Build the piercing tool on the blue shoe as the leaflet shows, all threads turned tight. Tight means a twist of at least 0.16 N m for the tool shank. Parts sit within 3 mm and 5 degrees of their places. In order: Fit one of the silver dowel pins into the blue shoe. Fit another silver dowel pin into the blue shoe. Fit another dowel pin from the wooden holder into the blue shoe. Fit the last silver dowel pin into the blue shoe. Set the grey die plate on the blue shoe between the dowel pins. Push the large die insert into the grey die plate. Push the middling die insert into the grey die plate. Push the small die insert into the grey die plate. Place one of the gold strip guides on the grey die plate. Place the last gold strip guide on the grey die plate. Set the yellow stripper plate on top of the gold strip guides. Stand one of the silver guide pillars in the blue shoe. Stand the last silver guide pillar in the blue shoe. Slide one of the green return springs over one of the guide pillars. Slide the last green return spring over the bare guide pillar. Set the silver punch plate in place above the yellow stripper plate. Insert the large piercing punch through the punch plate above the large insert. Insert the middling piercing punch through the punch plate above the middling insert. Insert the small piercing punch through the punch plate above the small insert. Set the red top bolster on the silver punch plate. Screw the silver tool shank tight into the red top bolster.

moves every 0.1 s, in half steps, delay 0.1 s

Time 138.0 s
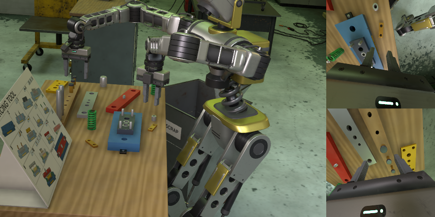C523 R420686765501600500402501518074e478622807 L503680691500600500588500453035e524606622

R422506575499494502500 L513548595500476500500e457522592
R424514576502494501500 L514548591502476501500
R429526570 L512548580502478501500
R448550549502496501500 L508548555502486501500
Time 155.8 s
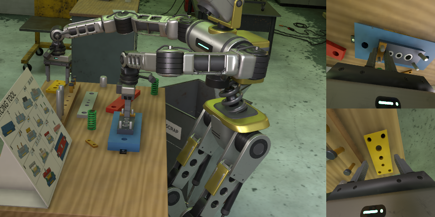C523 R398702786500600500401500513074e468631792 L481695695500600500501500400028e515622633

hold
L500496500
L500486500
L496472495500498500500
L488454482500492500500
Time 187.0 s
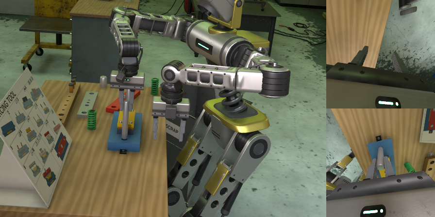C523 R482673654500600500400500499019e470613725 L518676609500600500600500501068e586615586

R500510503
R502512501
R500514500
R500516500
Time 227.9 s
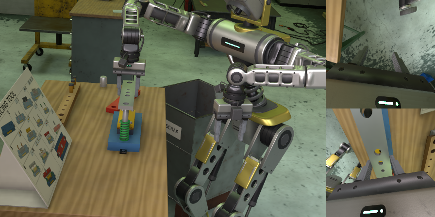C523 R481670681500600500400500499050e481603752 L565676616500600500597500522068e637614607

R503502500
R502502501
R502504501
R502504501
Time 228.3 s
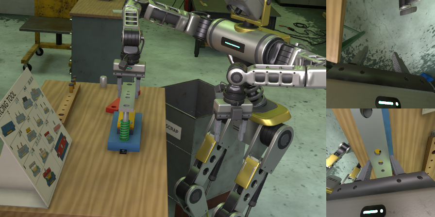C523 R482672681500600500400500499050e480604752 L565676616500600500597500522068e637614607

R501504498
R500502500
R502502501
R502502501
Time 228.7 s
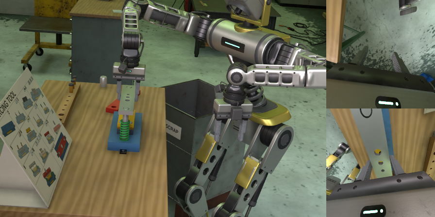C523 R481675680500600500400500498050e480605751 L565676616500600500597500522068e637614607

R502504501
R502504501
R502502501
R501502498
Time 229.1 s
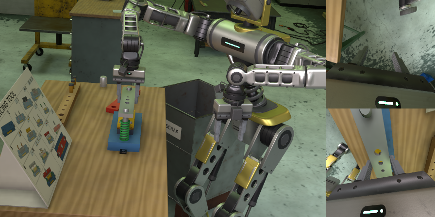C523 R481677681500600500400500499050e480606751 L565676616500600500597500522068e637614607

R501502498
R502502501
R502502501
R502504501
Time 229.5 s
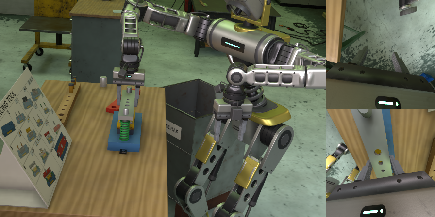C523 R481680681500600500400500498050e480607751 L565676616500600500597500522068e637614607

R502504501
R502504501
R500502500
R501500498
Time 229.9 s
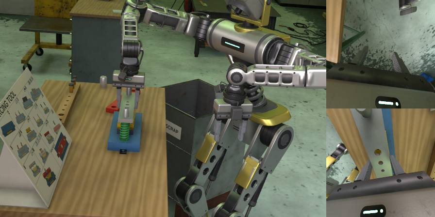C523 R482682681500600500400500499050e479609751 L565676616500600500597500522068e637614607

hold
hold
hold
R500492500
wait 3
R500500500500500500510
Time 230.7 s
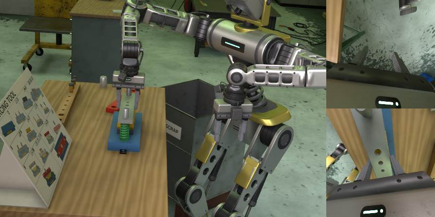C523 R481683680500600500400500498050e479609750 L565676616500600500597500522068e637615607

hold
hold
hold
R502498501
R502486501
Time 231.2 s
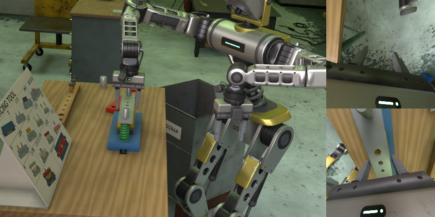C523 R481682680500600500400500498060e479609750 L565676616500600500597500522068e637614607

R495470507
R484452518500502500500
R471450538500504500500
R453472560500506500500
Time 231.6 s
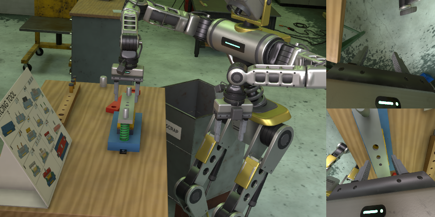C523 R479675683500600500400500499060e479606753 L565676616500600500597500522068e637614607

R437500578501508498500
R430512585501508498500
R431512586500508500500e500510573
R431510586502508501500e505508570
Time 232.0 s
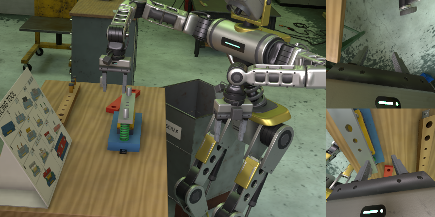C523 R466674699501600500400501505060e478607768 L565676616500600500597500522068e637615607

R429510587502508501500e506512563
R429512587500508500500e507516559
R430510585500508500478
R430512585500508500500
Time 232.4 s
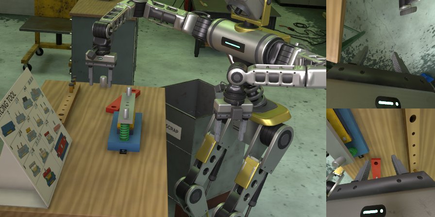C523 R451676718500600500401500511059e479610782 L565676616500600500597500522068e637614607

R430512585502508501500
R430512588502510501500
R431510586500510500500
R430510585500508500500
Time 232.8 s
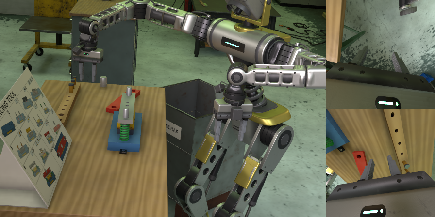C523 R436679736500600500402500518038e481614791 L565676616500600500597500522068e637614607

R431512583500508500500
R433512580502508501500
R443518570502506501500e497508493
R462530547502504501500e495510489
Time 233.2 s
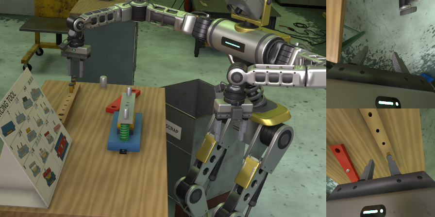C523 R422681754501600500403501523038e482617793 L565676616500600500597500522068e637614607

R478536524e499510492
R491528509
R497516500
R500508500
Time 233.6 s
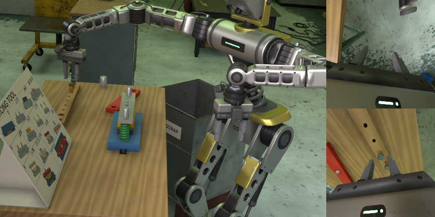C523 R418688758500600500403500524038e481619791 L565676616500600500597500522068e637614607

R500504500
hold
hold
hold
R500508500497502500500
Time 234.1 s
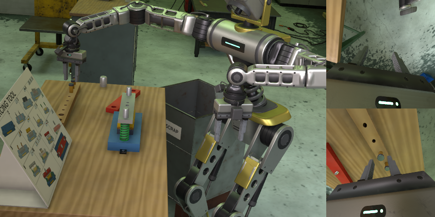C523 R418689758500600501403500524038e481619791 L565676616500600500597500522068e637614607

R500516500
R500520500
R500518500
R500514500
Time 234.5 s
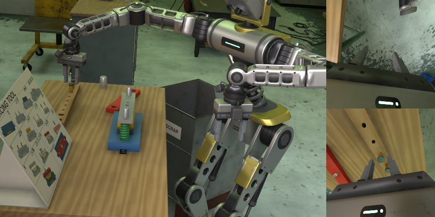C523 R418692758500600499403500525038e481620791 L565676616500600500597500522068e637614607

R500510500
hold
R500502500
R500500500500500500473
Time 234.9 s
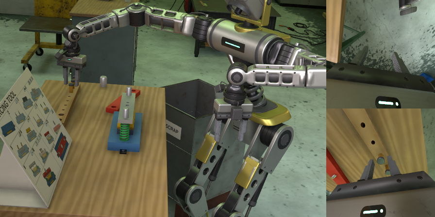C523 R418694758500600499403500525038e480621790 L565676616500600500597500522068e637614607

hold
hold
hold
R500498500
R500488500
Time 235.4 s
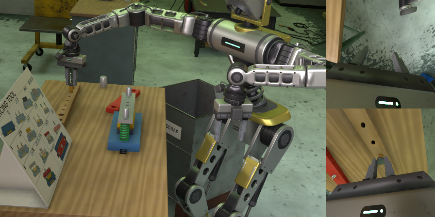C523 R418694758500600499403500525020e480621790 L565676616500600500597500522068e637614607

R500474500
R501454498
R506438492
R522438469
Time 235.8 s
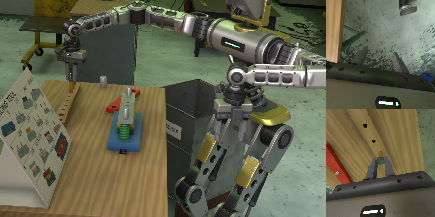C523 R418687758500600499403500525020e481619791 L565676616500600500597500522068e637614607

R542448444
R556462424
R563470415e502478494
R566476410e497478483
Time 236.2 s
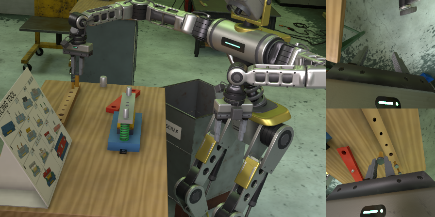C523 R427677746500600500403500525020e482615793 L565676616500600500597500522068e637614607

R566476410e496478478
R567476413
R567476413
R566476410
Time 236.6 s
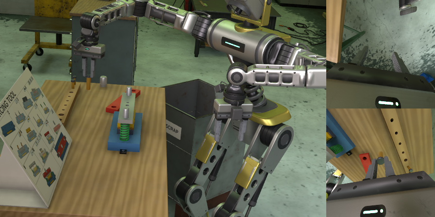C523 R442672727500600500403500525020e481611788 L565676616500600500597500522068e637614607

R566476410
R565476411e494474442
R565476411e497470434
R566476410
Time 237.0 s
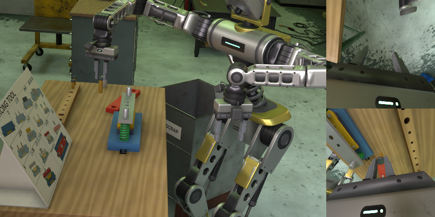C523 R456667708500600500403500525020e479606778 L565676616500600500597500522068e637614607

R568476411500498500500
R567476413
R567476413
R563478415
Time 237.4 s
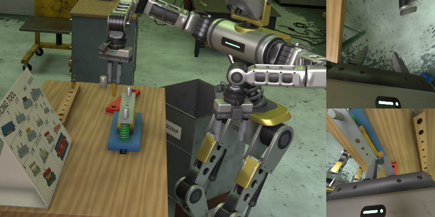C523 R470662689500600500403500525020e480601762 L565676616500600500597500522068e637614607

R558484421
R543506442
R525528464
R510530485
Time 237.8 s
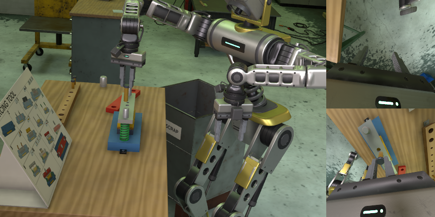C523 R481661674500600500403500524020e483600747 L565676616500600500597500522068e637614607

R502520497
R500510500
hold
hold
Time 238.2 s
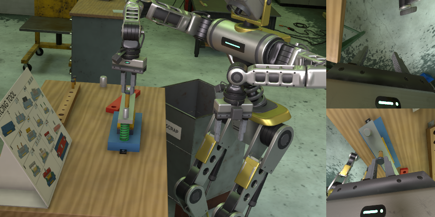C523 R482665673500600500403500525020e483602745 L565676616500600500597500522068e637614607

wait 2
R499500502
R499502502500500497500
R500504500
R500508500
R500510500498500499500e500498500
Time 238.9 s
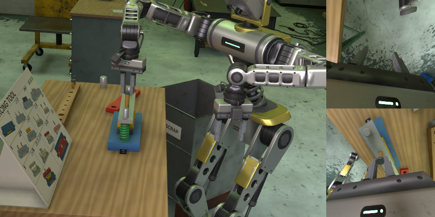C523 R481665673501600500403501525020e482602745 L565676616500600500597500522068e637614607

R500512500
R500510500
R500510500
R500510500
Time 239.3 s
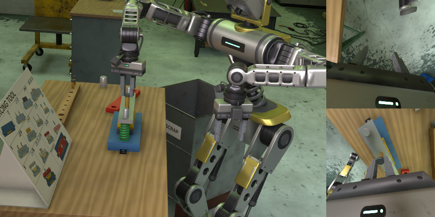C523 R482668673502600499403502525020e482603745 L565676616500600500597500522068e637614607

R500512500
R500512500
R500510500
R500510500
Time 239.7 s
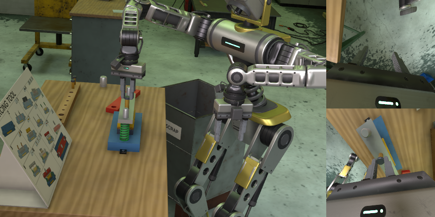C523 R482670673502600499403502525020e482604745 L565676616500600500597500522068e637614607

R500510500
R500510500
R500512500
R500512500
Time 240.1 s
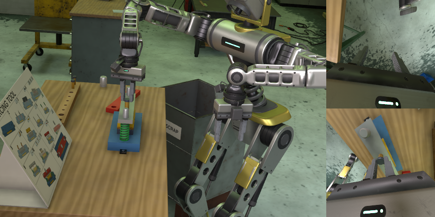C523 R482673673502600499403502525020e482605745 L565676616500600500597500522068e637614607

R500512500
R500510500
R500510500
R500510500
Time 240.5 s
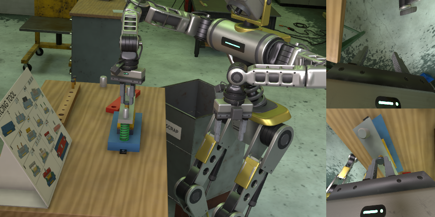C523 R481675673502600499403502525020e481606745 L565676616500600500597500522068e637614607

R500510500
R500510500
R500512500
R500512500
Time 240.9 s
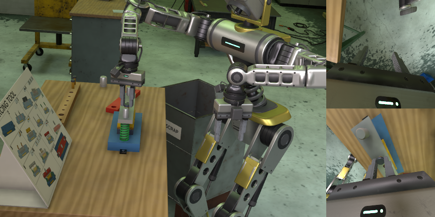C523 R481677673502600499403502525020e481607744 L565676616500600500597500522068e637614607

R500510500
R500506500
R500504500
hold
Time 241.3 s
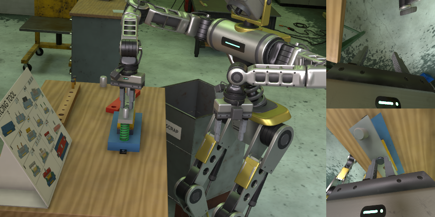C523 R481679673502600499403502525020e481608744 L565676616500600500597500522068e637614607

hold
R500500500
hold
hold
hold
R500500500500500500510
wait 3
R500496500
R500484500
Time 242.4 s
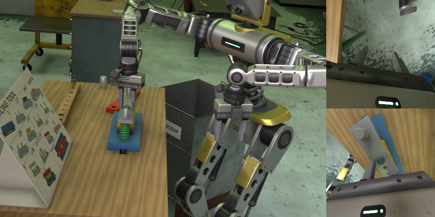C523 R482679673502600499403502525030e481608744 L565676616500600500597500522068e637614607

R495470507
R483456524
R469458547
R453480572
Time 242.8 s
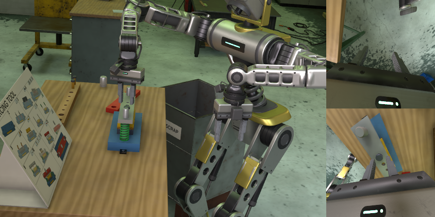C523 R480674675502600499403502525030e481606747 L565676616500600500597500522068e637614607

R443502587502500501500
R438512594
R438512594
R438512594e500510579
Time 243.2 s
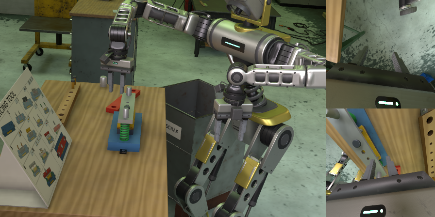C523 R469672692501600499403501525030e478606764 L565676616500600500597500522068e637614607

R437512595e506508575
R438512594
R438512594
R437512595
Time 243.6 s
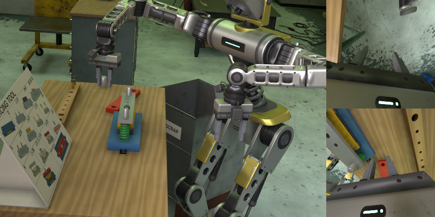C523 R456675713501600499403501525030e479609780 L565676616500600500597500522068e637614607

R437512595502500501504
R438512594
R438512594
R438512594
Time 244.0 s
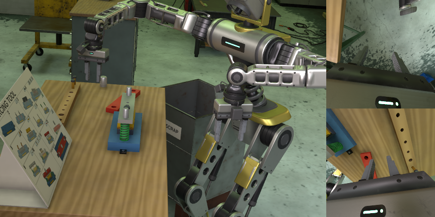C523 R442677733501600499403501524034e482613792 L565676616500600500597500522068e637614607

R438512594e510506524
R438512594
R440510592
R441512590502500501500
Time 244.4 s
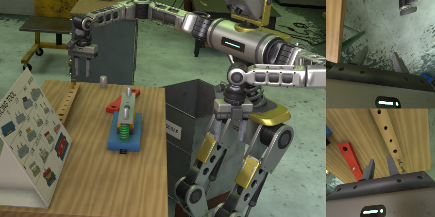C523 R429680753501600499403501524034e484615798 L565676616500600500597500522068e637614607

R450518577
R465532553
R479538529
R490530510
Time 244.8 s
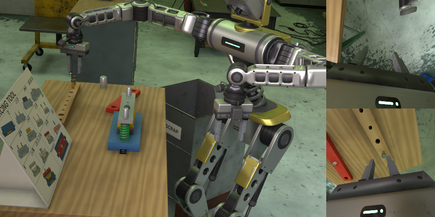C523 R419684769501600500403501524034e484618798 L565676616500600500597500522068e637614607

R499516502
R500506500
R500504500
hold
